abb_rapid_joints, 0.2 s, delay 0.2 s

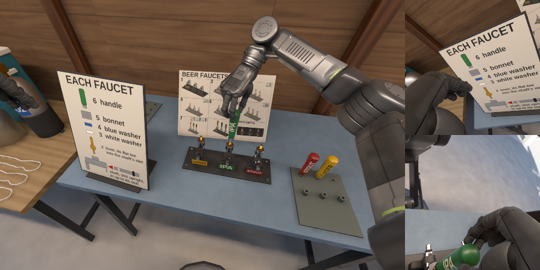R joints 89 35 -74 67 121 -103 -83, 482 -187 279, -2 -1 -100, -54 84 0, 24, tips 15 28 124, 24 67 125, 6 68 125, -10 42 56, -22 42 51. L joints 88 61 -36 128 86 -115 57, 342 270 423, 0 0 -100, -100 0 0, 96, tips 15 12 123, 21 -106 124, 4 -106 125, -13 -107 122, -28 -104 102. Torso joints 386. Base. Head -9 45. Camera 72 -13 620, 69 -11 -71, -16 -99 0
T_ROB_R: MoveAbsJ [88.7,35.5,-74.1,66.7,121.2,-102.8,-83.0], vmax, fine, tool0;
T_ROB_R: g_MoveTo 24.5;
T_ROB_R: Set_thumb [15.1,27.9,123.9];
T_ROB_R: Set_index [23.9,67.0,125.2];
T_ROB_R: Set_middle [6.2,67.7,124.7];
T_ROB_R: Set_ring [-9.9,42.1,56.2];
T_ROB_R: Set_little [-21.9,42.0,50.9];
T_ROB_L: MoveAbsJ [87.9,61.1,-36.1,127.5,86.3,-115.0,57.1], vmax, fine, tool0;
T_ROB_L: g_MoveTo 96.0;
T_ROB_L: Set_thumb [15.1,12.0,123.1];
T_ROB_L: Set_index [21.1,-105.7,124.2];
T_ROB_L: Set_middle [4.0,-106.2,125.3];
T_ROB_L: Set_ring [-12.5,-106.9,121.5];
T_ROB_L: Set_little [-28.1,-104.4,102.2];
Set_torso [385.8];
Set_base [0.0,0.0,0.0];
Set_head [-9.4,45.5];

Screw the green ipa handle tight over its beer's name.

T_ROB_R: MoveAbsJ [88.0,35.3,-74.3,66.9,120.8,-102.4,-83.1], vmax, fine, tool0;
T_ROB_R: g_MoveTo 9.6;
T_ROB_R: Set_thumb [16.2,45.2,118.6];
T_ROB_R: Set_index [22.8,57.4,122.2];
T_ROB_R: Set_middle [6.0,58.7,121.7];
T_ROB_R: Set_ring [-10.0,42.2,56.1];
T_ROB_R: Set_little [-21.6,42.0,50.8];
